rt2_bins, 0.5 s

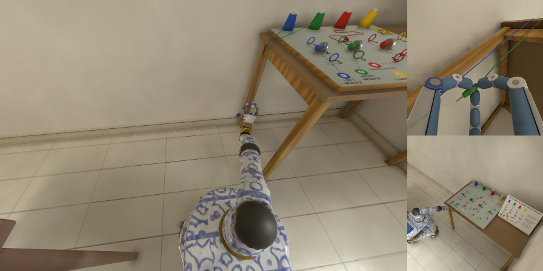R 779 -287 395, 76 -32 56, -60 -69 41, 13, tips 0 -14 133, 13 7 133, -14 8 133. Base. Head -7 51. Camera 15 142 1045, 62 -7 -78, -11 -99 0

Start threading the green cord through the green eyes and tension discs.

0 128 128 128 128 128 128 255 128 130 126 123 125 124 133 126 124 128 128 128 128 128
